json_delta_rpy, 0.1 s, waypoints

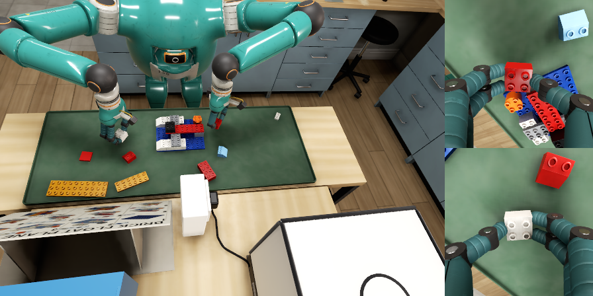R 492 -191 48, -1 -1 -100, 84 -55 -1, 25, tips 0 -21 144, 12 21 146, -12 21 146. L 473 120 67, -1 0 -100, 85 -52 -1, 25, tips 0 20 144, 12 -22 146, -12 -22 146. Base. Camera 1027 -29 778, -52 18 -83, 15 98 12

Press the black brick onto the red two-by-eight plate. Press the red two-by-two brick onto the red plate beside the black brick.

{"right": {"position": {"x": -5.3, "y": -15.2, "z": 28.6}, "rotation": {"roll": 0.3, "pitch": 0.2, "yaw": 15.3}, "grip": 0.09, "thumb": {"thumb_x": 0.0, "thumb_y": 30.2, "thumb_z": -15.3}, "index": {"index_x": 0.0, "index_y": -25.5, "index_z": -10.9}, "middle": {"middle_x": 0.0, "middle_y": -25.0, "middle_z": -10.0}}, "left": {"position": {"x": 3.9, "y": -60.7, "z": 31.1}, "rotation": {"roll": 0.0, "pitch": -0.3, "yaw": 14.3}, "grip": 0.09, "thumb": {"thumb_x": 0.0, "thumb_y": -30.5, "thumb_z": -15.5}, "index": {"index_x": 0.0, "index_y": 25.2, "index_z": -9.9}, "middle": {"middle_x": 0.0, "middle_y": 24.4, "middle_z": -9.8}}, "base": {"forward": 0.1, "left": 0.0, "turn_left": 0.0}}
